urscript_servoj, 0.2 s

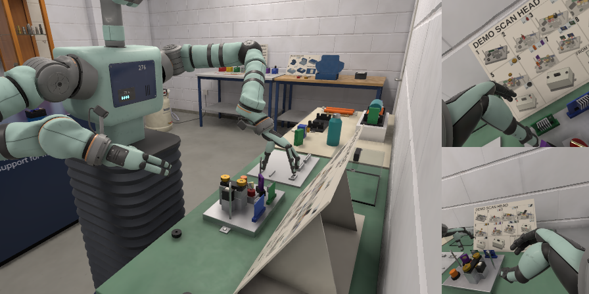R joints -6 75 -2 134 74 -35 83, 389 -235 211, 14 81 -57, 98 -17 0, 35, tips 13 15 104, 20 63 105, 6 63 105. L joints 93 43 -104 97 -152 59 -83, 558 72 119, 8 -22 -97, -99 -14 -5, 77, tips 13 5 105, 18 -85 106, 3 -84 106. Torso joints 315. Base. Camera 803 -643 469, -49 80 -36, 85 52 -2
servoj([-0.1106, 1.3028, -0.0294, 2.3393, 1.2999, -0.6055, 1.4451]) # right
rq_move(143) # right
set_thumb([0.013, 0.015, 0.104]) # right
set_index([0.020, 0.063, 0.105]) # right
set_middle([0.006, 0.063, 0.105]) # right
servoj([1.6181, 0.7561, -1.8076, 1.6960, -2.6520, 1.0237, -1.4554]) # left
rq_move(13) # left
set_thumb([0.013, 0.005, 0.105]) # left
set_index([0.018, -0.085, 0.106]) # left
set_middle([0.003, -0.084, 0.106]) # left
set_torso([0.315])
set_base([0.000, 0.000, 0.0000])

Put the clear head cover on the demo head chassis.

servoj([-0.1125, 1.3034, -0.0279, 2.3395, 1.3005, -0.6043, 1.4439]) # right
rq_move(142) # right
set_index([0.020, 0.064, 0.105]) # right
servoj([1.5982, 0.7813, -1.7984, 1.7093, -2.7314, 1.0665, -1.3692]) # left
rq_move(11) # left
set_thumb([0.013, 0.006, 0.105]) # left
set_middle([0.004, -0.084, 0.106]) # left
